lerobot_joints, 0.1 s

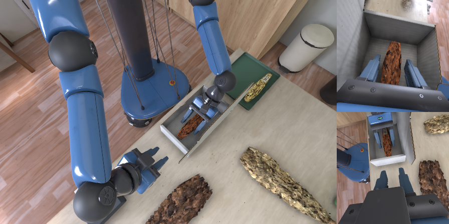R joints 18 44 45 37 -107 -114, 615 -255 912, -13 64 -75, 98 20 0, 30. L joints -18 22 53 45 -59 101, 556 -79 764, 14 -68 -72, -98 -20 0, 58. Torso joints 702. Base. Camera 700 -264 1440, -33 19 -92, 54 84 -2
{"right_j1.pos": 17.9, "right_j2.pos": 43.5, "right_j3.pos": 44.6, "right_j4.pos": 36.8, "right_j5.pos": -107.3, "right_j6.pos": -114.4, "right_grip.pos": 31, "left_j1.pos": -17.8, "left_j2.pos": 22.1, "left_j3.pos": 52.7, "left_j4.pos": 45.0, "left_j5.pos": -59.0, "left_j6.pos": 100.8, "left_grip.pos": 62, "t1.pos": 701.5, "forward.pos": 0.0, "left.pos": 0.0, "turn_left.pos": 0.0}

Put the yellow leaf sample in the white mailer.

{"right_j1.pos": 17.9, "right_j2.pos": 43.3, "right_j3.pos": 45.1, "right_j4.pos": 36.8, "right_j5.pos": -107.5, "right_j6.pos": -114.2, "right_grip.pos": 31, "left_j1.pos": -16.4, "left_j2.pos": 19.3, "left_j3.pos": 60.9, "left_j4.pos": 43.3, "left_j5.pos": -63.8, "left_j6.pos": 103.9, "left_grip.pos": 62, "t1.pos": 701.5, "forward.pos": -0.1, "left.pos": -0.2, "turn_left.pos": 0.0}
